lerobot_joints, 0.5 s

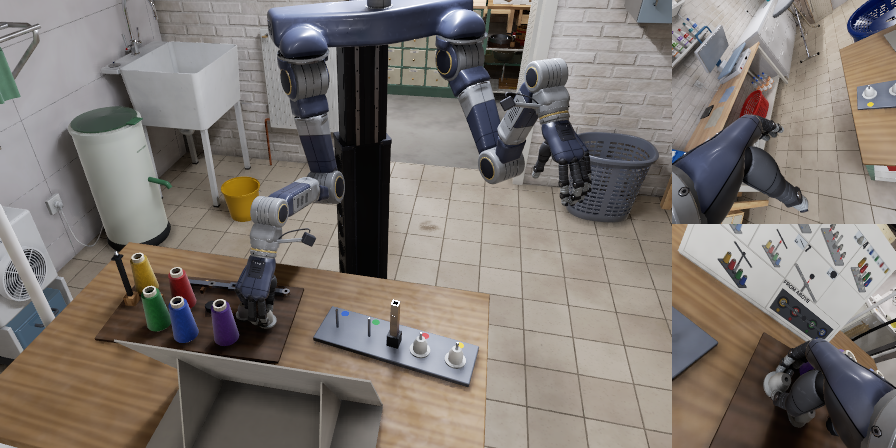R joints -12 12 49 97 -6 -68 -6, 456 -412 912, 0 0 -100, 84 -54 0, 23, tips 15 28 124, 24 66 126, 6 65 125, -10 41 57, -22 41 52. L joints 13 46 -7 107 10 -115 1, 514 233 1163, 0 0 -100, -100 0 0, 96, tips 15 12 123, 21 -106 124, 4 -106 125, -13 -107 122, -28 -104 102. Torso joints 700. Base. Camera 1337 -452 1756, -80 19 -57, 26 96 -4
{"right_j1.pos": -12.3, "right_j2.pos": 12.4, "right_j3.pos": 48.8, "right_j4.pos": 96.7, "right_j5.pos": -5.7, "right_j6.pos": -67.7, "right_j7.pos": -6.0, "right_grip.pos": 24, "right_thumb_x.pos": 15.0, "right_thumb_y.pos": 27.8, "right_thumb_z.pos": 124.3, "right_index_x.pos": 23.6, "right_index_y.pos": 65.8, "right_index_z.pos": 125.7, "right_middle_x.pos": 6.2, "right_middle_y.pos": 65.2, "right_middle_z.pos": 125.2, "right_ring_x.pos": -9.7, "right_ring_y.pos": 41.2, "right_ring_z.pos": 57.2, "right_little_x.pos": -21.5, "right_little_y.pos": 40.9, "right_little_z.pos": 51.6, "left_j1.pos": 12.6, "left_j2.pos": 45.8, "left_j3.pos": -7.0, "left_j4.pos": 107.1, "left_j5.pos": 9.6, "left_j6.pos": -115.4, "left_j7.pos": 1.0, "left_grip.pos": 100, "left_thumb_x.pos": 15.0, "left_thumb_y.pos": 12.0, "left_thumb_z.pos": 123.1, "left_index_x.pos": 21.1, "left_index_y.pos": -105.7, "left_index_z.pos": 124.2, "left_middle_x.pos": 4.0, "left_middle_y.pos": -106.2, "left_middle_z.pos": 125.3, "left_ring_x.pos": -12.6, "left_ring_y.pos": -106.9, "left_ring_z.pos": 121.5, "left_little_x.pos": -28.2, "left_little_y.pos": -104.4, "left_little_z.pos": 102.2, "t1.pos": 699.8, "forward.pos": 0.0, "left.pos": 0.0, "turn_left.pos": 0.0}

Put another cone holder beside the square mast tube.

{"right_j1.pos": -20.8, "right_j2.pos": 18.4, "right_j3.pos": 45.1, "right_j4.pos": 102.0, "right_j5.pos": -13.8, "right_j6.pos": -77.4, "right_j7.pos": -0.6, "right_grip.pos": 8, "right_thumb_x.pos": 16.0, "right_thumb_y.pos": 38.3, "right_thumb_z.pos": 121.3, "right_index_x.pos": 22.5, "right_index_y.pos": 59.9, "right_index_z.pos": 123.7, "right_middle_x.pos": 6.1, "right_middle_y.pos": 60.9, "right_middle_z.pos": 123.8, "right_ring_x.pos": -10.6, "right_ring_y.pos": 42.8, "right_ring_z.pos": 55.3, "right_little_x.pos": -21.2, "right_little_y.pos": 40.8, "right_little_z.pos": 51.7, "left_j1.pos": 12.6, "left_j2.pos": 45.9, "left_j3.pos": -7.0, "left_j4.pos": 107.2, "left_j5.pos": 9.6, "left_j6.pos": -115.4, "left_j7.pos": 1.1, "left_grip.pos": 100, "left_thumb_x.pos": 15.0, "left_thumb_y.pos": 12.0, "left_thumb_z.pos": 123.1, "left_index_x.pos": 21.1, "left_index_y.pos": -105.7, "left_index_z.pos": 124.2, "left_middle_x.pos": 4.0, "left_middle_y.pos": -106.2, "left_middle_z.pos": 125.3, "left_ring_x.pos": -12.6, "left_ring_y.pos": -106.9, "left_ring_z.pos": 121.5, "left_little_x.pos": -28.2, "left_little_y.pos": -104.4, "left_little_z.pos": 102.2, "t1.pos": 699.4, "forward.pos": -0.2, "left.pos": 0.0, "turn_left.pos": 0.0}
